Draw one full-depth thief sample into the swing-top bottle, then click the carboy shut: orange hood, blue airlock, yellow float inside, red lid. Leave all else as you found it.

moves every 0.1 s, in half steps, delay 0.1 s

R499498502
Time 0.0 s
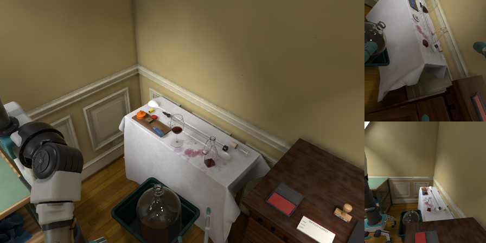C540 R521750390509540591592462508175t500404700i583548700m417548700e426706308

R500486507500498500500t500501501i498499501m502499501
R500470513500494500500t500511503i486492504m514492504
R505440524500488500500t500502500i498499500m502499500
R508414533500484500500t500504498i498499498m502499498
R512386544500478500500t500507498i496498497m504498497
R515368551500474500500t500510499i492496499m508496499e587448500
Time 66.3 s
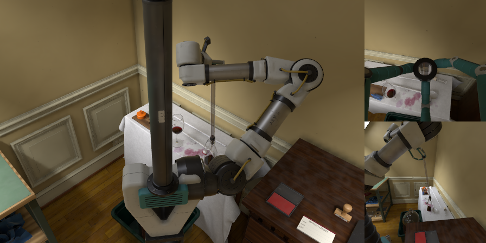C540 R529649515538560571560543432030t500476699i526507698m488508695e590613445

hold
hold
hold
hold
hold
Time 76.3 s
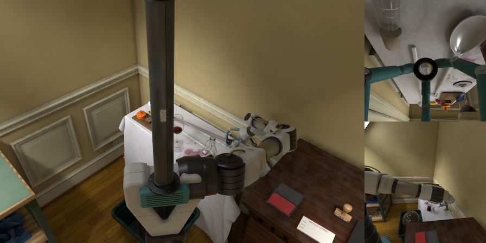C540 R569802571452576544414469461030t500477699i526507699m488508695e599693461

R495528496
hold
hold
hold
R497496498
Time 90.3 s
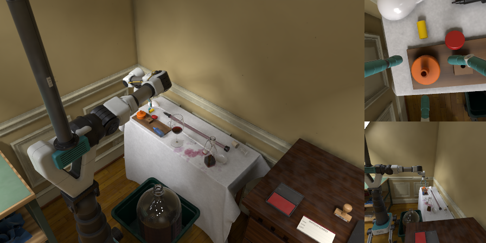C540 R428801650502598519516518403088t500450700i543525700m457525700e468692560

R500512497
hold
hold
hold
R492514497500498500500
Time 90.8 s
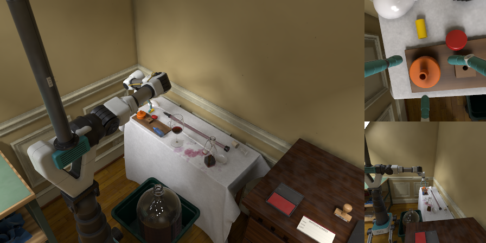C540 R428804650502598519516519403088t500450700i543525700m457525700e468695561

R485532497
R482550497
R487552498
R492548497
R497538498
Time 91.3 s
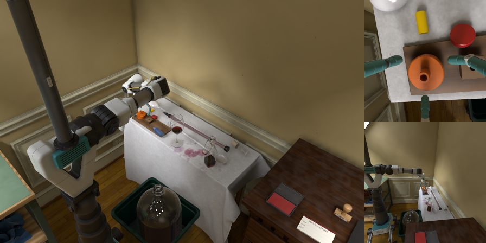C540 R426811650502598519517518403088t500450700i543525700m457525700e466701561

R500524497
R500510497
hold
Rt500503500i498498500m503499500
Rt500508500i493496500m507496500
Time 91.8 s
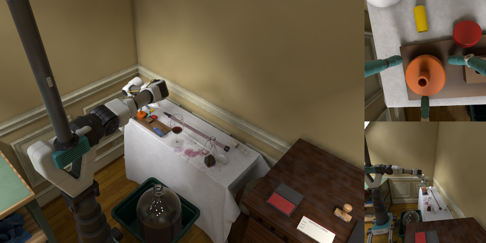C540 R425816650502598519517518403087t500450700i543525700m457525700e465706561

Rt500512500i490494500m510494500
Rt500512500i490494500m510494500
Rt500503499i496498499m504498499
Rt500511497i484491496m516491496
Rt500523494i470483491m530483491
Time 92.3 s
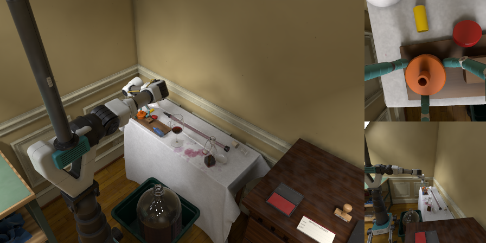C540 R425816650502598519517518403066t500461699i534520699m465520699e465706561

Rt500531492i461478487m539478487
Rt500529493
Ri461477487
Rt500527493
hold
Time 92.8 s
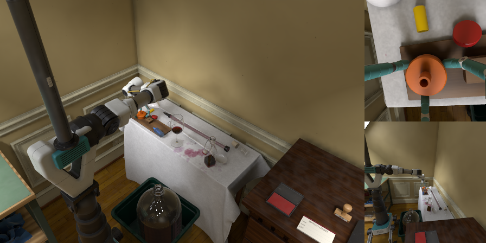C540 R425816650502598519517518403063t500464698i533520699m467519699e465706561

hold
R501476496
R501454496
R501424498m539479487
R501406496
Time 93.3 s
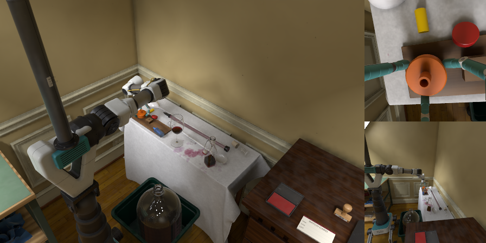C540 R425812650502598519517518403063t500464698i533520699m467519699e465704561

R501394496
R497396490
R485416469500504500500
R470446446500508500500
R456490415500514500500
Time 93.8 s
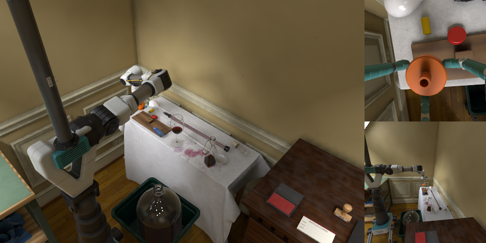C540 R424794648502598519516519403063t500464698i533520699m467519699e468690560

R445524392497518500500m540480487
R439548378497520500500
R435556372497520500500
R442558370499520502500
R450558366499520502500
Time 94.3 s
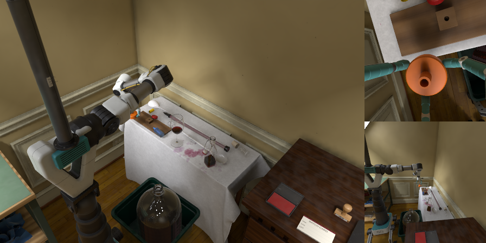C540 R412800626505598518504518402063t500464698i534519699m467520699e470683559

R469558360499520502500i460478486
R486556358499520502500
R510554358499520502500
R531550361499518502500
R554546366497516500500
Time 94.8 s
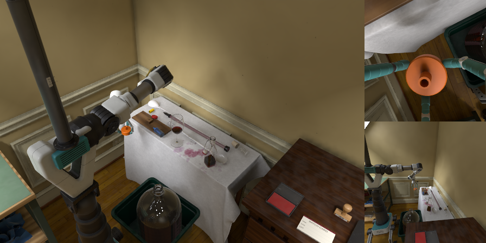C540 R408812599507598517490518402063t500464698i534520699m467520699e470684559

R571540371497514500500
R586536377497514500500
R594534380497514500500
R597532383497512500500e513476485
R598532384497512500500
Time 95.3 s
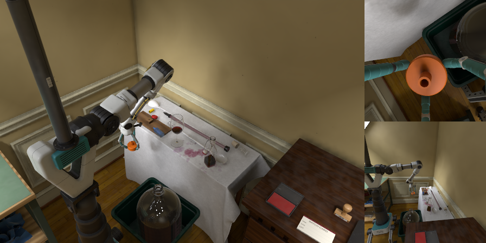C540 R422821573508598516480517404063t500464698i534520699m467520699e470676557

R598532384499512502500
R600532385499512502500t500526494i460479486
R598532384497512500500
R597532385498512499500
R597532385498512499500
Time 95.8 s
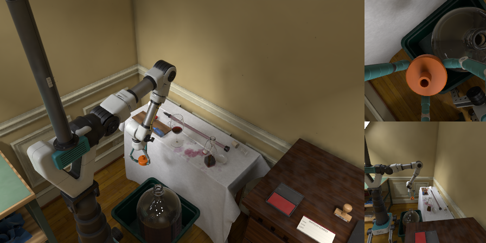C540 R442828549509599514472516405063t500464698i534520699m467520699e474675554

R596532387500512500500
R591534393499510502500
R580538405497508500500
R561546428498506499500
R540554453498504499500
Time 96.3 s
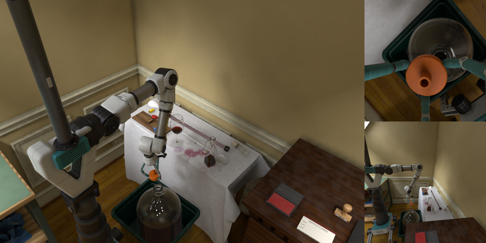C540 R460835527509599513465516408063t500464698i533520699m467520699e476683554

R519562474
R508564489i459479486m540480486
R501558496
R498546499
R498528499
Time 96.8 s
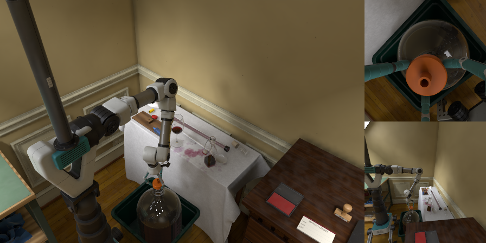C540 R464848523510599513464515408063t500464698i533520699m467520699e475697555

hold
hold
hold
hold
Ri460479486m541481486
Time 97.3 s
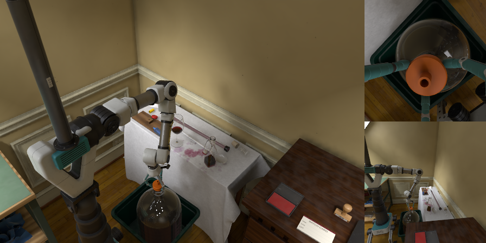C540 R464851523510599513464515408063t500464698i533520699m467520699e475701555

hold
R499498502
hold
hold
hold
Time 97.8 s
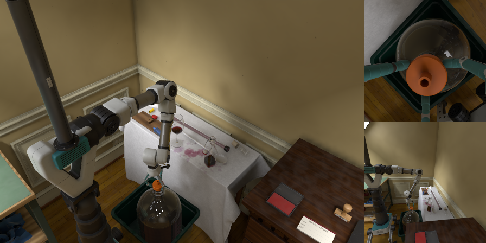C540 R464851523510599513464515408063t500465698i534520699m467520699e475701555

hold
R498502499502500501500
R497508500
R496512499
R497514500
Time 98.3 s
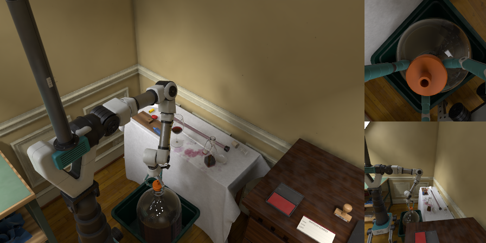C540 R464852523510599513464516408063t500465698i534520699m467520699e475701555

R498512499
R498512499
R498512499t500525495i459480486m541481486
R498514499
R498514499
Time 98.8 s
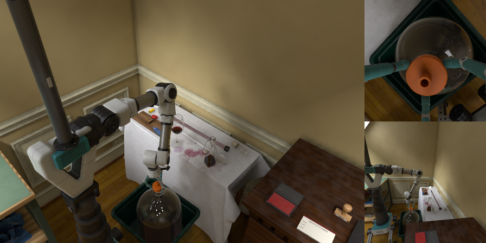C540 R464855524510599513464516408063t500465698i534520699m467520699e475704555

R498514499
R498514499
R498512499
hold
hold
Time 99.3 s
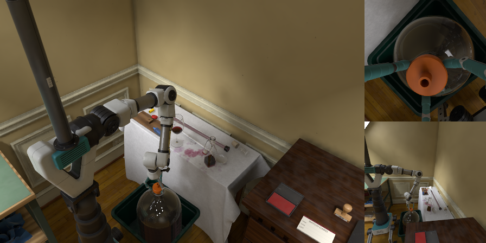C540 R464858523510599513464516408063t500465698i534521699m467521699e474707554

hold
Rt500528493i453477482m546478483
R500504500t500536489i444471475m554472476
R500508500t500537489i443471474m556471475
R498512499
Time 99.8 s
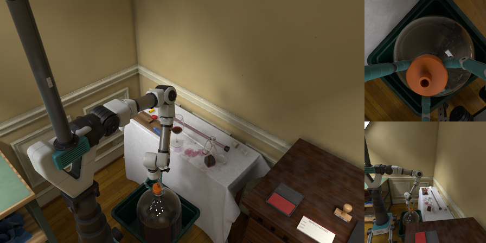C540 R464858523510599513464516408062t500465698i534520699m468520699e474708554

R498514499i444471475
R500516500
R500516500
R500516500t500540486i446468476m552468476
R499516502
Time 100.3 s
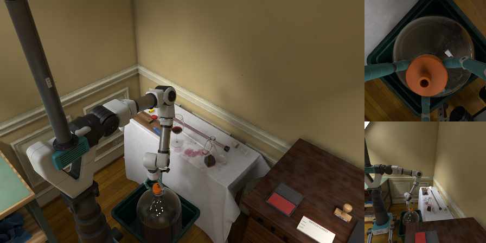C540 R464859523510599513464516408062t500465698i534520698m468520698e474709554

hold
R499516502
hold
hold
R500510503
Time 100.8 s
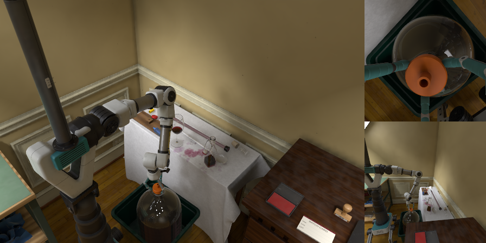C540 R464859523510599513464515408062t500464697i534519698m468518698e474709554

R500506503t500531491i458476485m541477485
R500504503t500511498i485492497m514492497
Rt500499500i500500501m500500501
Rt500499500i501500500m499500500
Rt500498500i501500500m499500500
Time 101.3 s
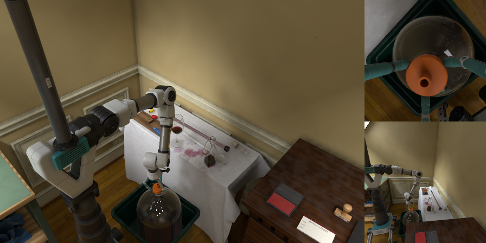C540 R464859523509599513463515408066t500463697i536520699m466520699e474708554

Rt500498500i501500500m499500500
R500500497t500494500i502501500m496502500
Rt500494501i503502500m495502500
Rt500495502m497502501
Ri500501501
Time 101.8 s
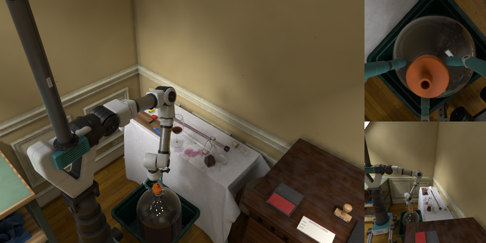C540 R464860524509599513464516408077t500456698i540522699m461522699e474709554

R500494497
R498478499
R498458499
R498436499
R498420499
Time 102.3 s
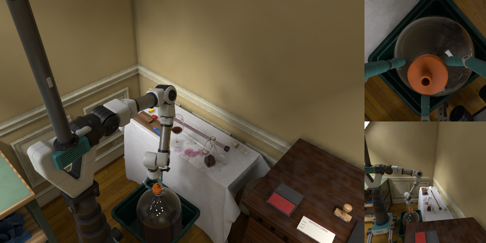C540 R464856524510599513464516408078t500455699i539523700m461523700e474707554

R498404506500494497500
R495396514500486497500
R491402528498472496500
R489416539496462495500
R487432548495456494500
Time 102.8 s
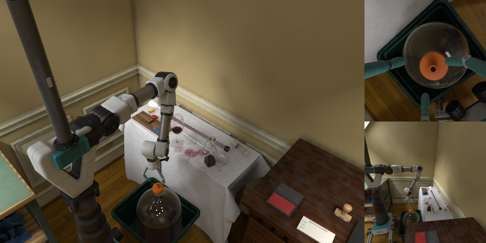C540 R463837526510599513473516405078t500455699i539523700m461523700e475689555

R488440550493452492500t500501500i499499500m501499500
R486444552493452492500t500505499i493496499m507496499
R488444550495450494500t500501500i499499500m501499500
R488444550495452494500
R486444552495452494500
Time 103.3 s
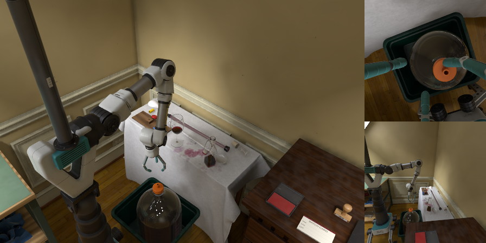C540 R461825537511599512507512401072t500457699i536521700m464521699e472671554

R486444552495452494500
R486444552495452494500
R488446550495452494500
R490448550493452492500
R490452550493452492500
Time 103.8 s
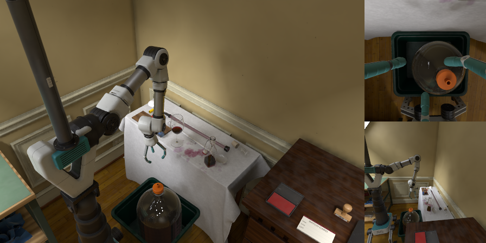C540 R459814548511599512540506409074t500456699i538522700m462522699e464655554

R492454551493452492500
R492456551495450494500
R493458550495450494500
R493460550495452494500
R496464549495452494500
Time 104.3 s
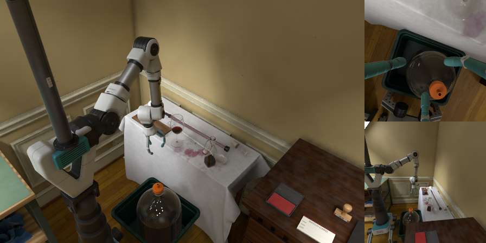C540 R458805559512599512569500428074t500456699i538522700m462522699e454644554

R498466550495452494500
R498468550495452494500
R500470550495452494500
R500472550495452494500
R502476548493452492500
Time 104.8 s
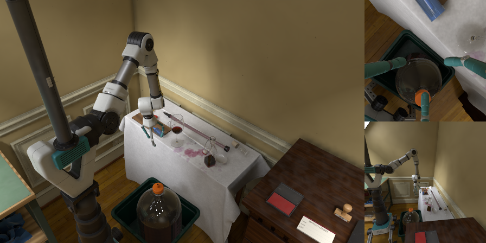C540 R457799570513598512589494456074t500456699i538522700m462522699e448637552

R502478548493452492500
R503480550495452494500
R503482550495452494500
R506484549495452494500
R506488549495452494500
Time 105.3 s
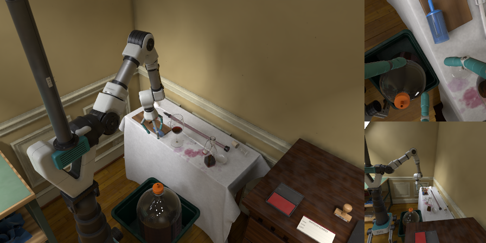C540 R458795580513598512599488489074t500456699i538522700m462522699e449635550

R506490549495452494500
R507490548495452494500
R507490548493452492500
R507490548495450494500e533524499
R507490548496452492500e533526499
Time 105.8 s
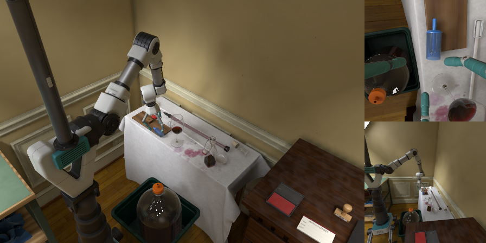C540 R460793591514598512596484523074t500456699i538522700m462522699e455637548

R507490548496452492500e536528499
R509490549496452492500e538532499
R507494548495452494500e538536503
R507510540495458494500e532544511
R505524531496468495500
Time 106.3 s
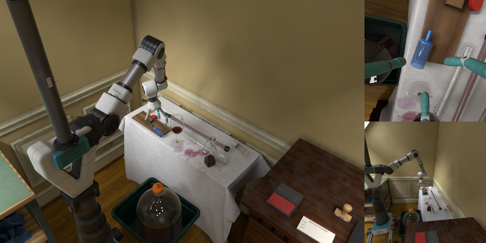C540 R462792601514598513581481555074t500456699i538522700m462522699e461641548

R501536518498480496500
R501536508
R500526500
hold
hold
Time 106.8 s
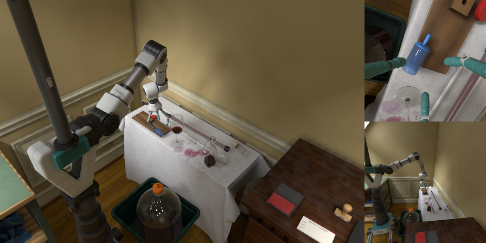C540 R462799605515598513574480565074t500456699i538522700m462522699e463649551

hold
hold
hold
hold
hold
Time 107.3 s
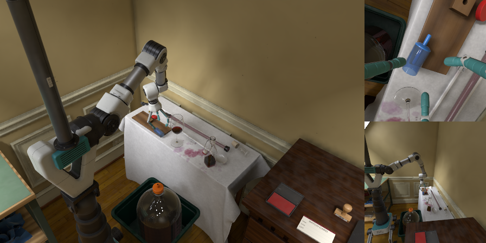C540 R462799605515598513574480565074t500456699i538522700m462522699e463649551

R501496496
hold
hold
hold
R498514496
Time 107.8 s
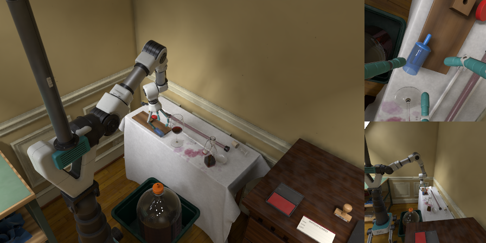C540 R462799604515598513574480565074t500456699i538522700m462522699e463649551

R495530496499500502500
R494548495499498502500
R495554496
R498554496
R499548494
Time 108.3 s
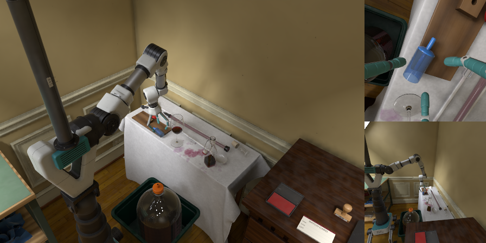C540 R462807604514598513573481565074t500456699i538522700m462522699e463654554

R498540496
R500530497
R500518497
R500508497
hold
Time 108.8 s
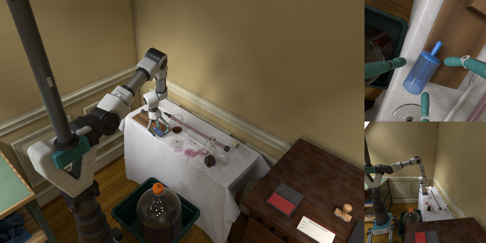C540 R461814604514598513573481565074t500456699i538522700m462522699e463661557

Rt500503500i497499500m503499500
Rt500508500i492496500m507496500
Rt500512500i489494500m510494500
Rt500512500i489494500m510494500
Rt500503499i496497499m504498499
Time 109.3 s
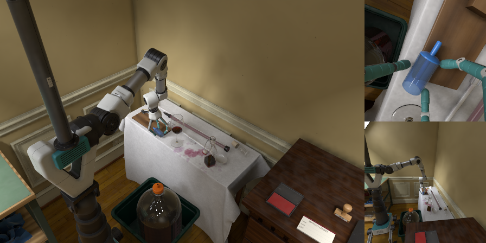C540 R461815604514598513573481565054t500467699i529517700m471517700e463661557

Rt500507498i490494497m510494497
Rt500513497i484490495m516490495
Rt500515496i483489494m517489495
Rt500518496i485487495m513491497
Rt500519496i490488497m509490498
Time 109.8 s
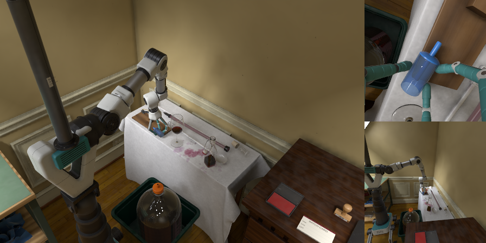C540 R461815604514598513573481565039t500469699i519515697m481514697e463661557

Rt500517496i490487496m508489497
Ri490486496m508488496
hold
Ri491485496m508487496
hold
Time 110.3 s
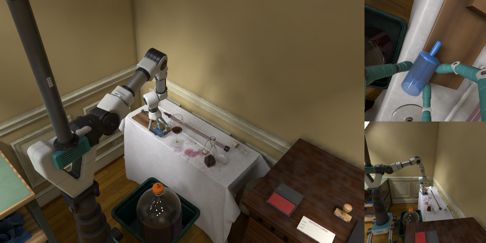C540 R461815604514598513573481565039t500469699i519514698m481514698e463661557

Ri491485496m507487497
hold
R500486497
R500468497i492485496m506487497
R498442496499500502500
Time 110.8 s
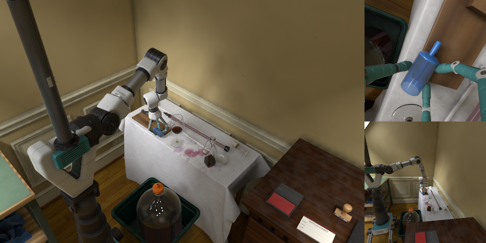C540 R461814604514598513573481565039t500469699i519514698m481513698e463661557

R494422495495500506500
R489424492488502513500i493485496m505487497
R482444491479502522500
R475470487471502529500
R470490487467502535500i494485497m504488497
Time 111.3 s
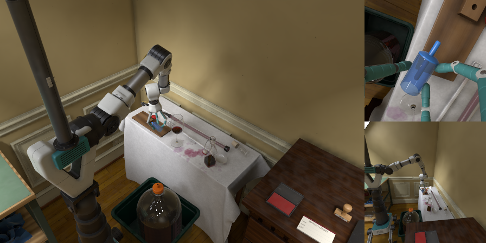C540 R459801603507600506575491566040t500468699i520513698m481512698e469654550

R467498488465502537500
R467500488467502538500
R468500486468502536500m503487498
R468502486468502536500
R469502485467502535500
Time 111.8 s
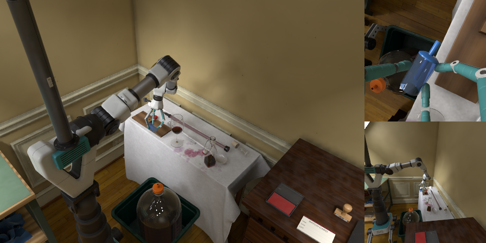C540 R451801599481597482573526563040t500468699i520513698m480512698e478666547

R469504485467500535500
R469504482465500534500
R467506478465498531500
R470510470463498527500
R471512461459494522500
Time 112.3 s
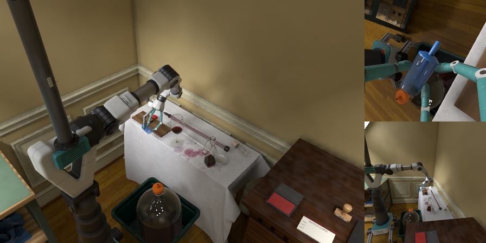C540 R443802595458582461563557552040t500468699i520512698m480512698e477680553

R478514449457490511500
R482516437458486499500
R491516431462482487500
R499516427469478475500
R508516429477476468500
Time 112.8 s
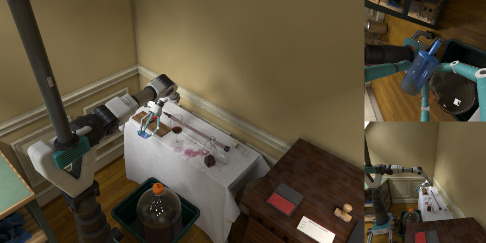C540 R439804583460565436557573538040t500468699i520512698m480512698e472697558

R513514432483474463500
R516512435487474460500
R519512437490474460500
R520514440493474460500
R518514441493474460500
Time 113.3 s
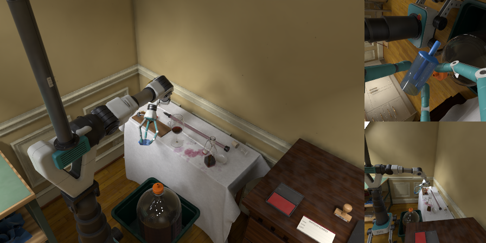C540 R443807568489563423568561541040t500468699i520512698m480512698e470699559

R520514440493472460500
R520514440493472460500
R520514440495472459500
R520514440495474459500
R520516440495474459500
